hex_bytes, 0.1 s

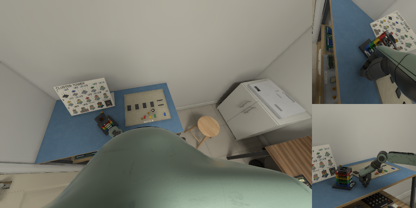R -321 914 247, 10 98 15, -84 0 54, 0, tips 19 50 149, 22 64 151, 8 53 87, -14 49 77. Base. Camera 941, 0 85 53, 100 0 0

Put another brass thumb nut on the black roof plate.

8078067FE80A71E805FFF8008008008008008008008007EA8008007F0800800800
